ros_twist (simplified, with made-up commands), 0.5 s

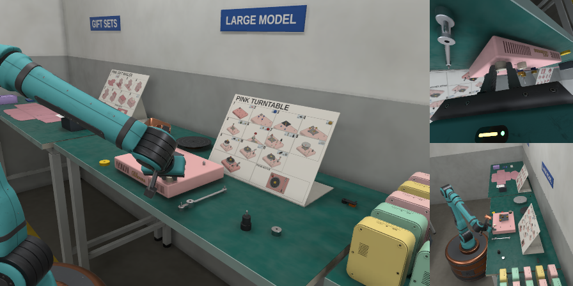R 468 128 70, 5 76 -64, -100 7 0, 22. Base. Camera 579 -756 460, 2 95 -30, 100 -1 3

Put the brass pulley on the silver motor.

twist: {linear: {x: 0.001, y: -0.001, z: 0.014}, angular: {x: 0.00, y: 0.00, z: 0.00}}
gripper: {position: 0.036}
cmd_vel: {linear: {x: 0.000, y: 0.000}, angular: {z: 0.000}}
